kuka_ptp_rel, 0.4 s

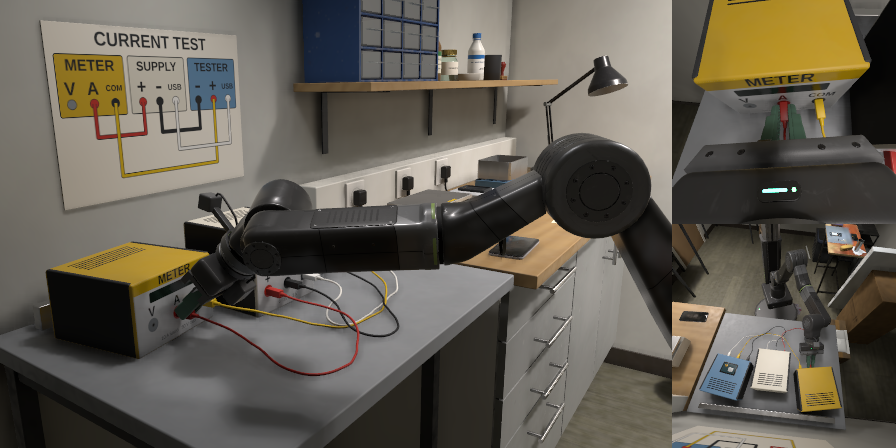R joints -3 48 46 -18 41 25, 866 -62 51, 71 -16 -69, -22 -97 0, 11. Torso joints 207. Camera 477 668 369, 21 -95 -24, -98 -22 -2

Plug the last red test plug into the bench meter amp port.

PTP_REL {A1 -0.02, A2 -0.10, A3 -0.08, A4 0.25, A5 0.46, A6 -0.24}
GRIP(26.8)
